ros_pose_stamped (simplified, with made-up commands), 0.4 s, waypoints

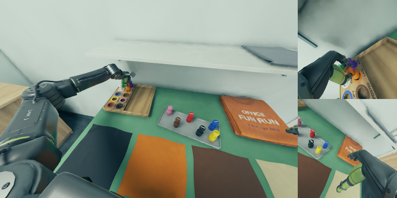R 343 -359 223, 0 0 -100, 100 0 0, 96, tips 15 -12 123, 21 106 124, 4 106 125, -13 107 122, -28 104 102. L 660 378 92, 20 6 -98, -96 -16 -21, 20, tips 15 -28 124, 23 -62 125, 6 -64 125, -10 -43 56, -22 -42 51. Base. Head 18 42. Camera 101 26 510, 71 23 -67, 31 -95 0
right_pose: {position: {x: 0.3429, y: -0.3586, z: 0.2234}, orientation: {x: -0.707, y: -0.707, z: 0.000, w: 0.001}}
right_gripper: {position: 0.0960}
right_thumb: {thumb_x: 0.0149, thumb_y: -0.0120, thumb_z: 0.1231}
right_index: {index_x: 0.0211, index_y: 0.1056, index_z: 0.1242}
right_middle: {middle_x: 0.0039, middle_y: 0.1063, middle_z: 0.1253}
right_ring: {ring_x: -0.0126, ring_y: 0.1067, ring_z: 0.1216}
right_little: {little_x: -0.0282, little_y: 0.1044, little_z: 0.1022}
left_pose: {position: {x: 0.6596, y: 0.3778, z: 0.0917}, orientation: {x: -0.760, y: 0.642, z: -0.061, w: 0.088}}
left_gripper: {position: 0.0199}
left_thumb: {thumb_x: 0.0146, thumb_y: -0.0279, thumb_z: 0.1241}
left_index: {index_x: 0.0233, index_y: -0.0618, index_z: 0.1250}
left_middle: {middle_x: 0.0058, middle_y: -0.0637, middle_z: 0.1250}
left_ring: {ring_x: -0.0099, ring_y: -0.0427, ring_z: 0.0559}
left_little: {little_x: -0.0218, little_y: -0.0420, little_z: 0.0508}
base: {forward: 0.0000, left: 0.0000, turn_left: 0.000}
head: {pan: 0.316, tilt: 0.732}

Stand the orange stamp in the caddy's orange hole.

right_pose: {position: {x: 0.3429, y: -0.3586, z: 0.2235}, orientation: {x: -0.707, y: -0.707, z: 0.000, w: 0.001}}
left_pose: {position: {x: 0.6589, y: 0.3778, z: 0.0858}, orientation: {x: -0.760, y: 0.642, z: -0.059, w: 0.087}}
left_gripper: {position: 0.0050}
left_thumb: {thumb_x: 0.0155, thumb_y: -0.0417, thumb_z: 0.1202}
left_index: {index_x: 0.0224, index_y: -0.0564, index_z: 0.1233}
left_middle: {middle_x: 0.0057, middle_y: -0.0570, middle_z: 0.1223}
left_ring: {ring_x: -0.0101, ring_y: -0.0429, ring_z: 0.0558}
left_little: {little_x: -0.0215, little_y: -0.0420, little_z: 0.0507}
base: {forward: 0.0001, left: 0.0000, turn_left: 0.000}
